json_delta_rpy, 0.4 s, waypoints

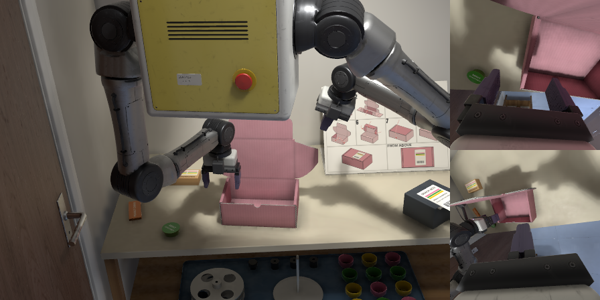R 354 -193 313, 20 37 -91, 4 -93 -37, 0. L 311 111 124, 0 1 -100, 6 -100 -1, 84. Base. Camera -1072 -281 1028, 85 23 -48, 22 -97 -7

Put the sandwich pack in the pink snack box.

{"right": {"position": {"x": 67.0, "y": 17.6, "z": 15.1}, "rotation": {"roll": 8.5, "pitch": -4.6, "yaw": -1.8}}, "left": {"position": {"x": 0.5, "y": 0.7, "z": -0.5}, "rotation": {"roll": 0.1, "pitch": 0.0, "yaw": 0.0}}, "base": {"forward": 0.1, "left": 0.0, "turn_left": 0.0}}
